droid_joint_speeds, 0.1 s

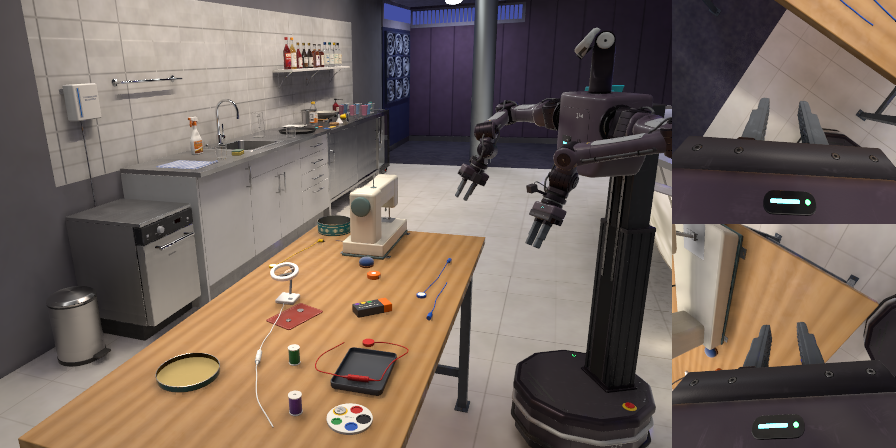R joints 74 81 -87 133 -68 -34 45, 414 -304 985, 44 -10 -89, -90 -3 -44, 30. L joints 105 79 -121 134 -64 -33 -41, 414 301 985, 44 10 -89, 2 -99 -10, 34. Torso joints 804. Base. Camera 1201 1752 1531, -12 -95 -29, -99 14 -3

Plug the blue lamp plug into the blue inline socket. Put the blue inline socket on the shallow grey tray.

[0.00, 0.01, 0.00, -0.01, 0.02, 0.01, -0.02, 0.73, 0.00, -0.02, 0.00, 0.00, -0.01, 0.00, 0.03, 0.69, 0.000, 0.156, 0.283, -0.35]
